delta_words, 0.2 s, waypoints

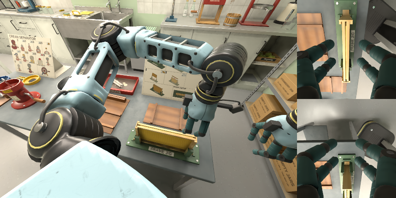R 365 374 140, 0 100 0, -25 0 -97, 30, tips 19 -23 131, 19 23 131, -19 23 131, -19 -23 131. L 142 337 197, -1 100 -1, -26 -1 -97, 40, tips 19 28 131, 19 -28 131, -19 -28 131, -19 28 131. Base. Head 45 47. Camera 576, 0 73 68, 100 0 0

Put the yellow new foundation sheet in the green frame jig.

R right 0 tipright 1 open 1t500500500i500501500m500500500r500499500 L up 30 tipaway 0 open 1t500500500i500500500m500499500r500500500 B500500500
